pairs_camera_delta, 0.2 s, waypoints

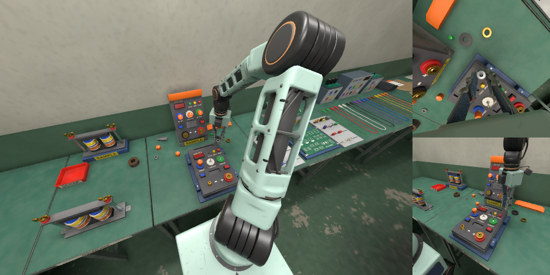R 68 7 777, 0 69 72, 96 21 -20, 23. Base. Camera 682, 0 -69 -72

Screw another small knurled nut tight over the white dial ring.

position x=-13 y=+18 z=-30 rotation rx=-0.5 ry=-6.2 rz=-5.7 grip=-13 | base forward=+0 left=+0 turn_left=+0.0
